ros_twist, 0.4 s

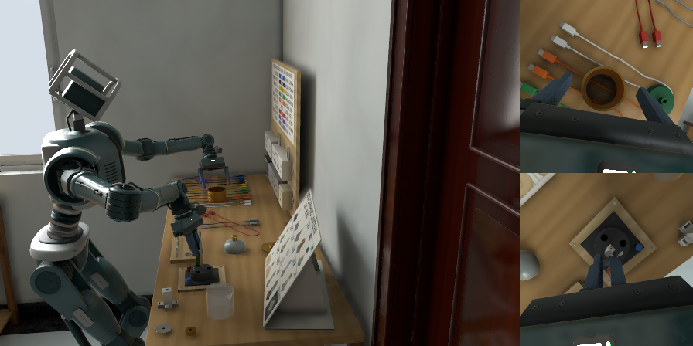R 411 -249 92, 29 -18 -94, -50 -86 1, 13. L 499 489 83, 17 -54 -83, -95 -30 0, 109. Base. Camera 440 -1783 805, 11 95 -29, 99 -12 -1

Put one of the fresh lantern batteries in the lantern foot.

right_twist: {linear: {x: 0.000, y: 0.003, z: -0.016}, angular: {x: 0.00, y: 0.00, z: 0.00}}
right_gripper: {position: 0.008}
left_twist: {linear: {x: 0.000, y: 0.000, z: 0.000}, angular: {x: 0.00, y: 0.00, z: 0.00}}
left_gripper: {position: 0.109}
cmd_vel: {linear: {x: 0.000, y: 0.000}, angular: {z: 0.000}}
